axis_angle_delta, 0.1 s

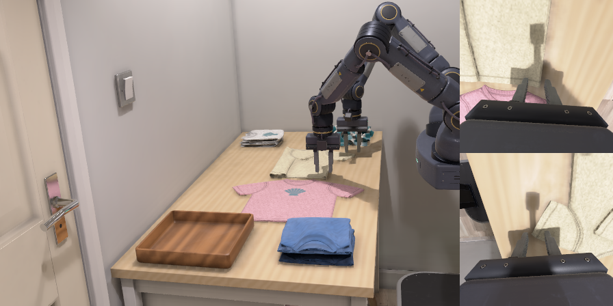R 402 -124 31, 0 1 -100, 100 0 0, 34. L 483 114 32, 0 0 -100, -100 -1 0, 34. Base. Camera 265 1873 634, 29 -92 -28, -96 -27 -8

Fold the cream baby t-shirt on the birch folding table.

right position: 0.1 0.1 -0.9; rotation: -0.67 -0.14 -0.73 0.3
left position: 0.2 0.0 -1.0; rotation: 0.04 0.23 -0.97 0.2
base: 0.0 0.0 0.0
